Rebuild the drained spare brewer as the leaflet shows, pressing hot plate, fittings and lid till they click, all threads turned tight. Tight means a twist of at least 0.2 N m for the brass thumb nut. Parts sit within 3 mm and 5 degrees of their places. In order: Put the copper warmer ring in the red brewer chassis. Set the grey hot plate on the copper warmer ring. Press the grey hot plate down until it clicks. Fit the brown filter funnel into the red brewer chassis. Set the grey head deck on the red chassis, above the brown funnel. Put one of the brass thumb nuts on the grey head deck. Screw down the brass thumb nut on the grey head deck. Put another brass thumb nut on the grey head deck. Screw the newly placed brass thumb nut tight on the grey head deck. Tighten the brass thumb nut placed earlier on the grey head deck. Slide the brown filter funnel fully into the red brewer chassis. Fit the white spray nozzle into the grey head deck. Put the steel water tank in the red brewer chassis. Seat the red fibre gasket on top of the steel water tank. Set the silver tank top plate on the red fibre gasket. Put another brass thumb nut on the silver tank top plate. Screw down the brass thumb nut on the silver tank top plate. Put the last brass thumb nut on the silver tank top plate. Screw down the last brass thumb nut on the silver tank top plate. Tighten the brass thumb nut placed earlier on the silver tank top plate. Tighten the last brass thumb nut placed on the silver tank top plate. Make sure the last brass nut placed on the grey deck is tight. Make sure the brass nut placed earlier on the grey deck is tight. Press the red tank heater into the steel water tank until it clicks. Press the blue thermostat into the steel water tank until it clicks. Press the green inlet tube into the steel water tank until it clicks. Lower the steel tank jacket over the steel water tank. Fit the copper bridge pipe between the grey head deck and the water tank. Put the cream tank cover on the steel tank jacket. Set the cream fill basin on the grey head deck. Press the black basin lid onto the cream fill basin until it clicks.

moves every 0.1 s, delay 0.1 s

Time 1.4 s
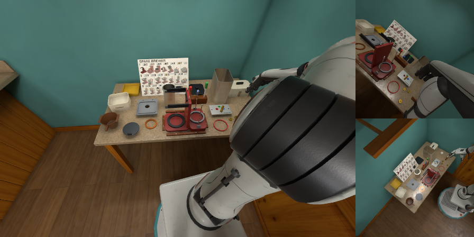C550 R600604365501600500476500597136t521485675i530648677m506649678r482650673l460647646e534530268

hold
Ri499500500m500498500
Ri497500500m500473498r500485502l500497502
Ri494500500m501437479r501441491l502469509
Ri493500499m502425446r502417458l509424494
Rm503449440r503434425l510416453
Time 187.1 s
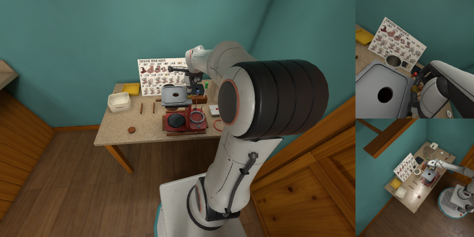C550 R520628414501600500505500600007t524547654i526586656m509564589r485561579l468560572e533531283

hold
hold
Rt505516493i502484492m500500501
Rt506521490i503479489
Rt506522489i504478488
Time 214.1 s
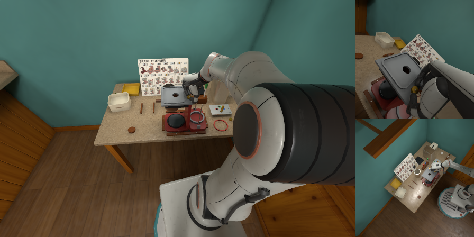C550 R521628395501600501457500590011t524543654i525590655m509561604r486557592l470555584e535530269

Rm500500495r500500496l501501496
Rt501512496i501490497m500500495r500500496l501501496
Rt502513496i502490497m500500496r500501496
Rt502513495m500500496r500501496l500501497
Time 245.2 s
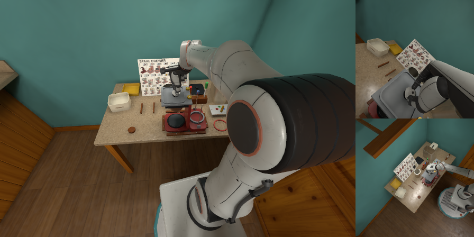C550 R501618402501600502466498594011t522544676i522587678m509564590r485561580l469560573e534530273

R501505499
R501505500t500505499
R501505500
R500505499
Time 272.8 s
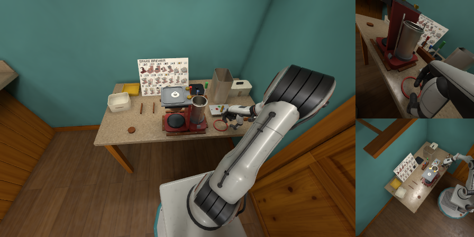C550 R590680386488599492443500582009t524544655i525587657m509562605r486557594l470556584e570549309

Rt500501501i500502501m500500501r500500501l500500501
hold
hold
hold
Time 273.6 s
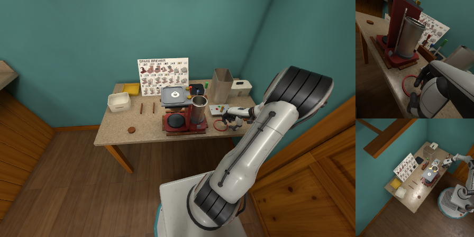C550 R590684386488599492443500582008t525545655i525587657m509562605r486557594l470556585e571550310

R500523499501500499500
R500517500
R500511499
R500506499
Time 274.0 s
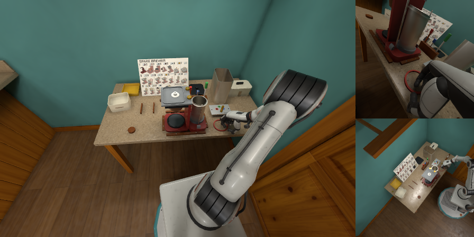C550 R591693386489599493443500582008t525545655i525587657m509562605r486557594l470556585e575554313

R499503499
hold
hold
hold
R500500500
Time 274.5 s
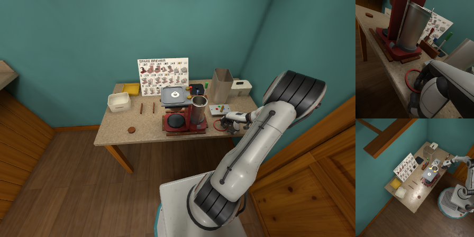C550 R591694386489599493443500582008t525545655i525587657m509562605r486557594l470556585e575555314

R500501500
R500502499
R499502499
R499502499
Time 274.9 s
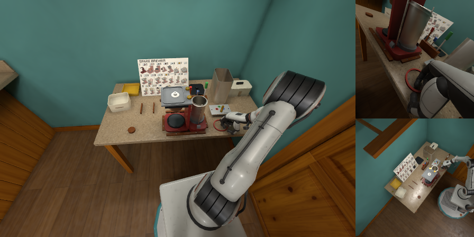C550 R591695386489599493443500582008t525545655i525587657m509562605r486557594l470556585e576555314

R499502499
R500502499
R500502499
R499502500
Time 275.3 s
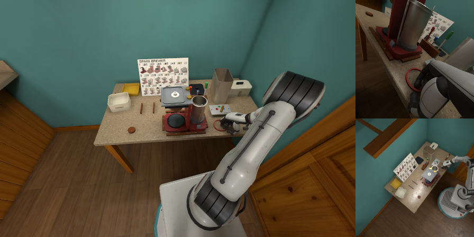C550 R591696386489599493443500582008t525546654i525587657m509562605r486557594l470556585e576556315

Ri499500500
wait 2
Rt500505501i501496501
hold
Ri501495500
Rt500503500i500495500
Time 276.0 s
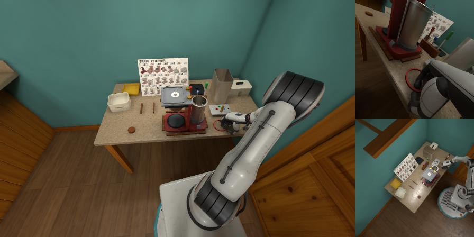C550 R591696386489599493443500583002t525549655i526584657m509562605r486557594l470556585e576556315

R499502498i500495500
Rt499502500i500495500
R499503499t499503500i500495500
Ri500496500
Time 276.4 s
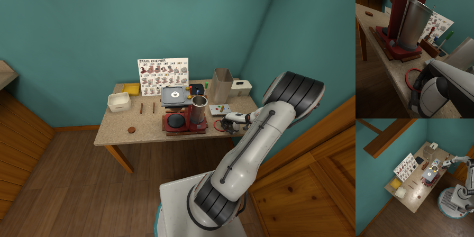C550 R591697386489599493443500582000t525552654i526579656m509562605r486557594l470556585e576556315

R500502499t500499500i500500501
Rt501501499i501498499m500500499r500500498l501500498
Rt501504498i501496497m500500495r500500496l501500496
Rt501505498i501495497r500500496
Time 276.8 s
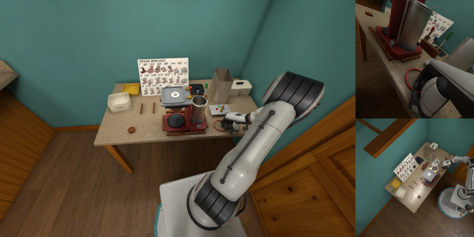C550 R591697386489599493443500582000t524553654i527577656m509562605r486557593l470556584e576556315

Rt500505498m500500495r500500496l501501496
Rm500500496r500500496l501501496
Rm500500496r500500496
Rm500500496r499501496l500501497
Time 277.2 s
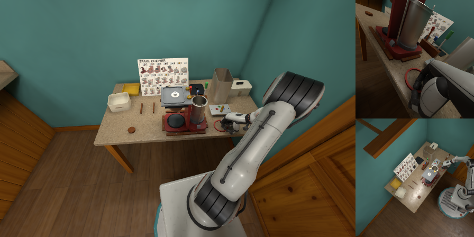C550 R591697386489599493443500582000t525554653i527576655m509562598r486557588l470557579e576556315

Rm500500496r499501496l500501497
R499499499m500500496r500501496l500501497
R499495499m500501496r500501497l500501497
R499486499
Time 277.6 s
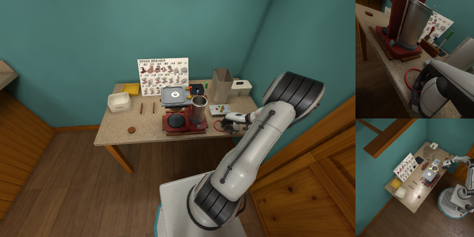C550 R591697386489599493443500582000t525554653i527576655m509562593r486558583l470558575e576556315

R499475499i500495498m500502498r499502498l500501498
R499472499
R499477499
R499486500t502505499r500502499
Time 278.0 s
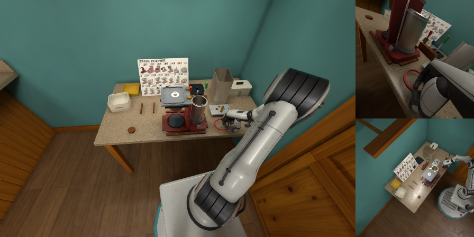C550 R591688386490599493444500583000t524554653i526576656m509564589r486560580l469559572e573552312

R499493500
hold
hold
Rt501506497i501494497
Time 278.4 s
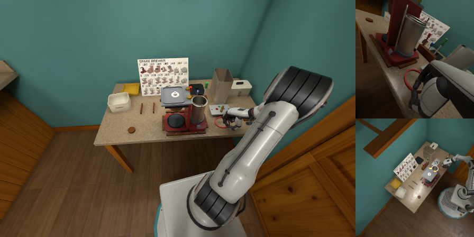C550 R591685386490599493443500582000t524554654i526576656m509564589r486561579l469559572e572550310

R499496500500499500500
R498491500500498500500
R497480501500495500500
R495469502500492501500
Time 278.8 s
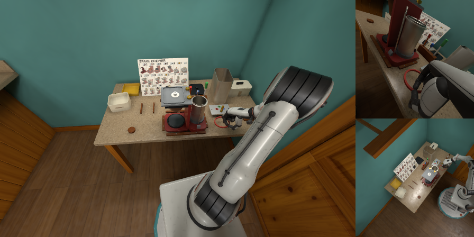C550 R590683386490599493442500582000t524555654i526576656m509564589r486561579l469559572e571550310

R492458504501490502500
R491451504501488502500
R490446504500487502500
R490444505500486502500
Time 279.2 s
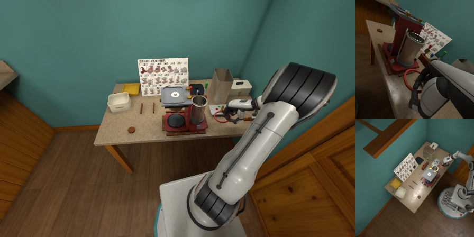C550 R587667387489599493431498572000t524555654i526576656m509564589r486561579l469559572e567546306

R489445505500486502500
R489446505500486503500
R486450507500486503500
R481457509499486503500
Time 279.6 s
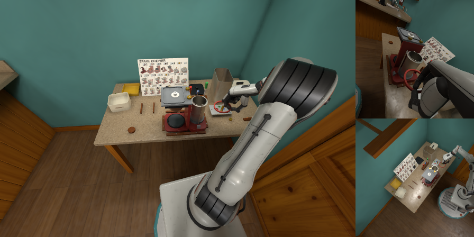C550 R583643389489599492418496557000t524555654i526576656m509564589r486561579l469559572e562543304

R472468513499486502500
R464481517499487502500
R456491520499487503500
R454498521500487503500
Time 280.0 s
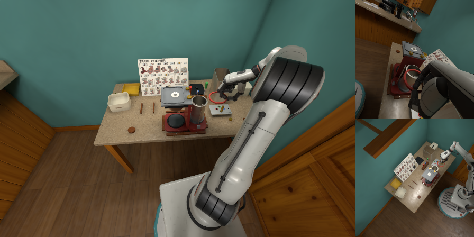C550 R572629395489599490408494539000t524555654i526576656m509564589r486561579l469559572e559543308

R456502520500488502500
R464505516500490502500
R474507511500493502500
R485507506501497502500
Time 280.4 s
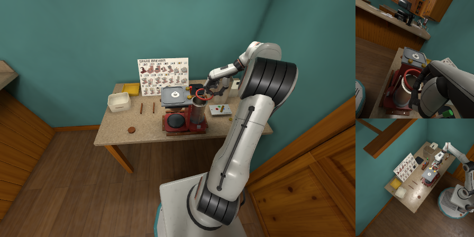C550 R554629403489599487403492521000t524555654i526576656m509564589r486561579l469559572e555548317

R493505502501499501500
hold
R500500499501500501500
hold
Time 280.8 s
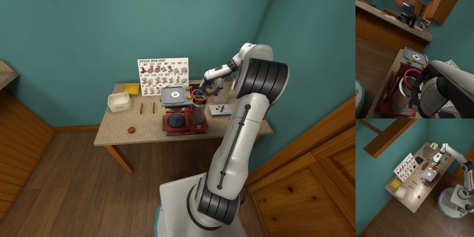C550 R549632405489598486402491518000t524555654i526576656m509564589r486561579l469559572e554549319

hold
R500502499500500498500
R499505498500500496500
R498509498501500494500
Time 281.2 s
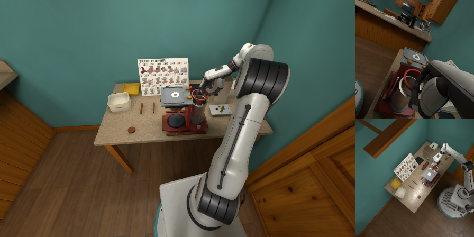C550 R549632405489599487402491518000t524555654i526576656m509564589r486561579l469559572e554549319

R498511498502500492500
R499510498502500493500
R499506498501500495500
R500503498
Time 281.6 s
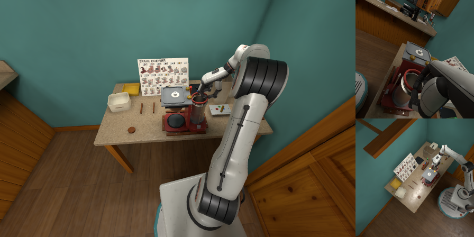C550 R549637405498599488402500518000t524555654i526576656m509564589r486561579l469559572e552547317

hold
hold
hold
R500499499500500499500
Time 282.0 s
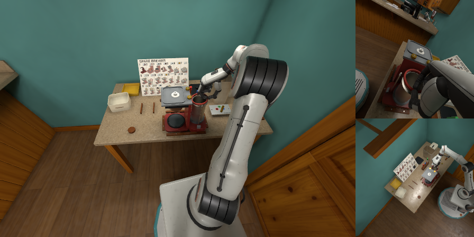C550 R549638405501599489402503518000t524555654i526576656m509564589r486561579l469559572e551547317

R500501499501500498500
R499502498
R499502498
R501502499
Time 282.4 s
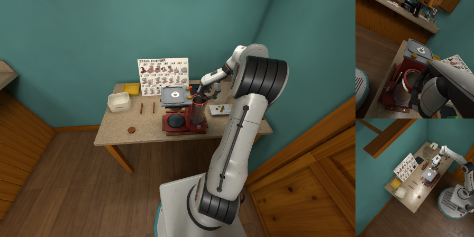C550 R549639405502599489402504518000t524555654i526576656m509564589r486561579l469559572e551546317

R502502499
R502502499500500502500
R501502498500500503500
R501502499500500504500
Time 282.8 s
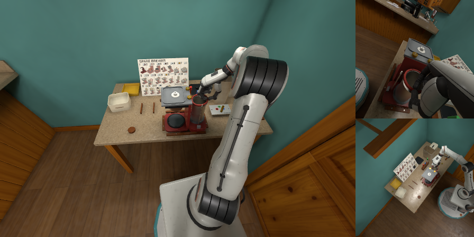C550 R550640405501599489402503518000t524555654i526576656m509564589r486561579l469559572e551547317

R501502499500500504500
hold
R500500499
hold
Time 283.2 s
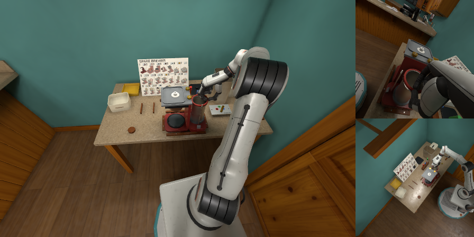C550 R550641405497599489402499518000t524555654i526576656m509564589r486561579l469559572e553548318

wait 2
Rt501503499i501497499
Rt499500500i500499500
Rt500499500i500501500
Rt500498500i499502500
Rt501498500i500503500
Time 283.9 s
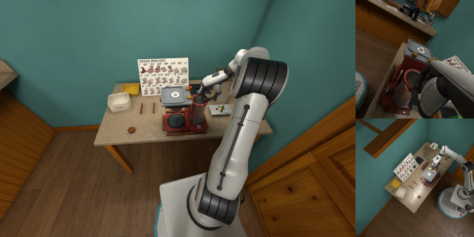C550 R550641405497599489402499518000t524554654i526577657m509564589r486561579l469559572e553548318

Rt501497500
Rt500494500i499507500m500497505r500498506l501498505
Rt500496500m500499508r500498505l500498505
Ri499505500m500500508r500497509l501497508
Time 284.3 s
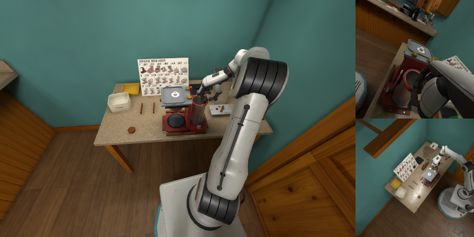C550 R550641405497599489402499518001t525550654i526582657m509563591r486560581l469559573e553548318

Rm500500509r500500506l500499505
Rm500499507r500500505l500500504
Rr500500503l501500502
R500498498m500500503r500500503l501499503
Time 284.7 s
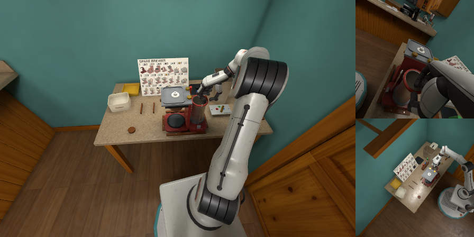C550 R550641405497599489402499518006t525547654i525587657m509562601r486558589l469556581e553548318

R500495498r500499502l501500502
R500490499r500499502l500500502
R500483499
R499481499
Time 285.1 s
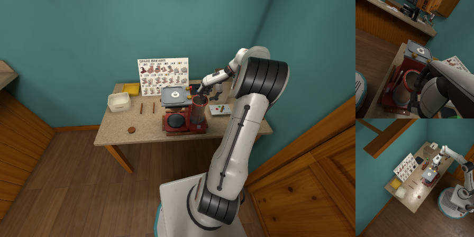C550 R550640405497599489402499518005t525547654i525587657m509561605r486558593l470556584e553548318

R499483499
R499489498
hold
R500498499
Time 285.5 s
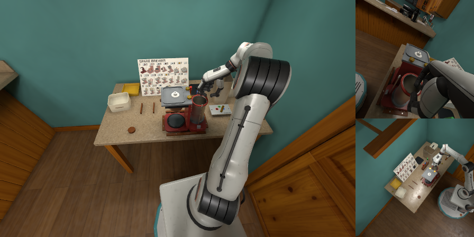C550 R550633404497599489402499518005t525547654i525587657m509561605r486557594l469556585e552546316

hold
hold
R500497499
R500490499e500491500
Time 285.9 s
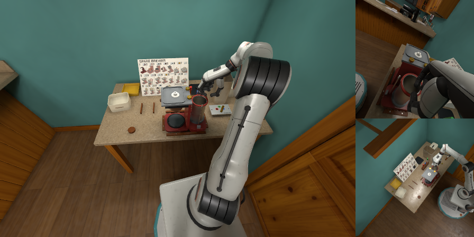C550 R550633405497599489402499518005t525547654i525587657m509561605r486557594l469556585e552546316

R500482499e500482500
R500477499e500478500
R500479498e500479500
R500484498e500483500
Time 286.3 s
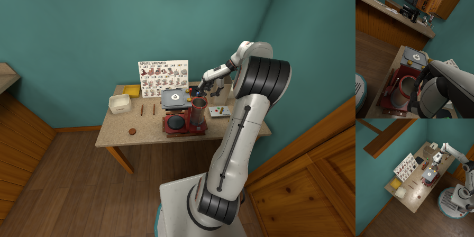C550 R550632405497599489402499518005t525547654i525587657m509561605r486557594l469556585e552546316

hold
hold
hold
hold
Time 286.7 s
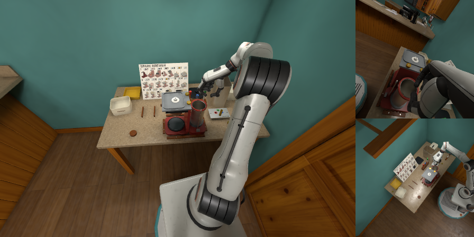C550 R550633404497599489402499518005t525547654i525587657m509561605r486557594l469556585e552546316

R499498499
B500499499
B499492495
B498479488
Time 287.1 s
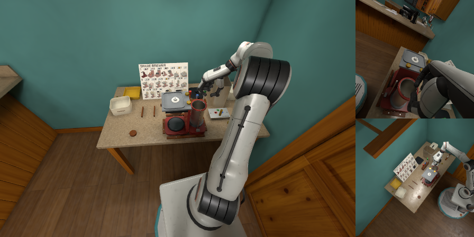C550 R550633405497599489402499518005t525547654i525587657m509561605r486557594l469556585e552546316

R503499499 B497463481
Rt500499501 B496452474
B495445470
B495444469
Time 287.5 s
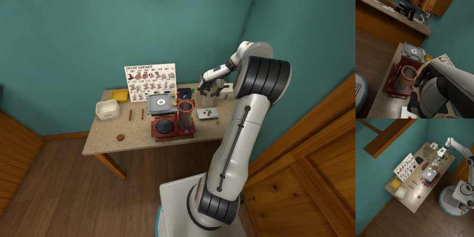C550 R550633404497599489402499518006t524547655i525587657m509561605r486557594l469556585e548546316

B495446470
B496453473
B497465480
B498479488
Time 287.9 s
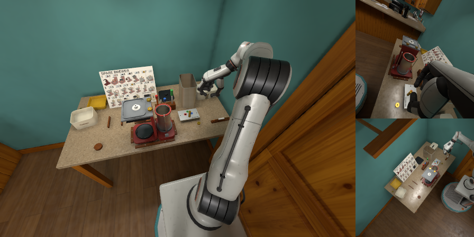C550 R550633404496599489402498518006t524547655i525587657m509561605r486557594l469556585e549546316

hold
hold
hold
hold
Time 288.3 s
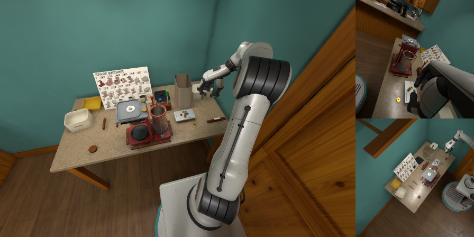C550 R550632404497599489402499518006t524547655i525587657m509561605r486557594l469556585e552546316

hold
hold
hold
R496503501501499500500
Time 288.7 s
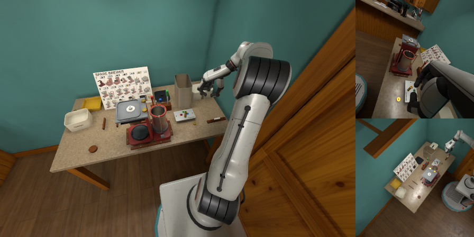C550 R550633405497599489402499518006t524547655i525587657m509561605r486557594l469556585e552546316

R491509504501497500500
R484518508501494499500
R477525513502492499500
R470531516503489500500
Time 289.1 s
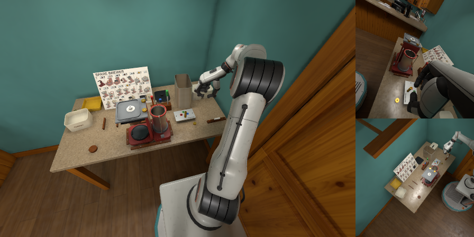C550 R545638408498599490401499512006t525547655i525587657m509561605r486557594l469556585e551548319

R467535518504488500500
R465538519504488500500
R466538520505488500500
R467538519505488500500
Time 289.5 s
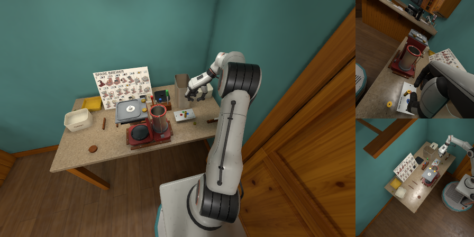C550 R531654416500600494400499494006t525547655i525587657m509561605r486557594l469556585e547556330

R469538518504489500500
R475536514504491501500
R482532510503493501500
R490523505503496501500
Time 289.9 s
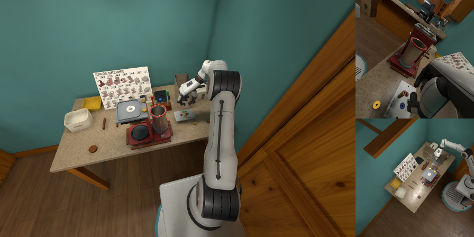C550 R519670424500600498402500478006t525547655i525587657m509561605r486557594l469556585e542568340

R495515502
R499507500
R500502500501500500500
hold
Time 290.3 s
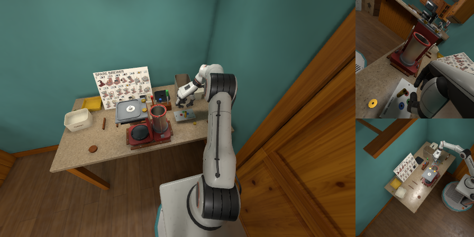C550 R517677425500600500403500476006t525547655i525587657m509561605r486557594l469556585e541573344

R500498499
hold
hold
Rt500498502i499504502m499501502
Rt499480514i498525506m498507517r499500508l501499502
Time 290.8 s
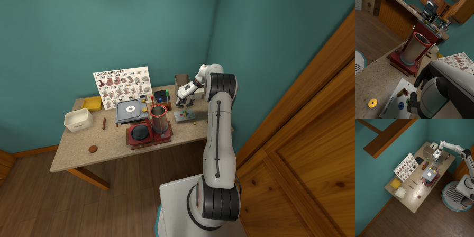C550 R517676425500600500403500476007t524546655i525587657m509561605r486557594l469556585e541572343

Rt499445519i497552507m497538546r497515539l502497519
Rt496418499i502576494m497592547r493563562l495529557
Rt496431482i503558487m498610519r494616539l488591552
Rt498459476i504533488m500577494r498608503l484617508
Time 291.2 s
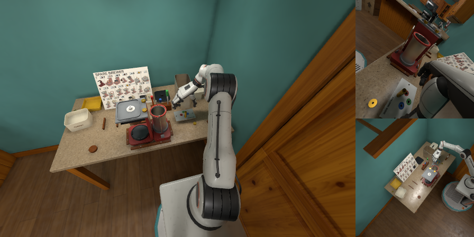C550 R517676425500600500403500476136t522473669i524659660m505631661r481599654l467569633e541572343

Rt500485486i505518490r503561483l491583475
Rm500509495l499531477
Rt501498498l501510488
R501501499t500506503i500495506m500495506r500494507l504494506
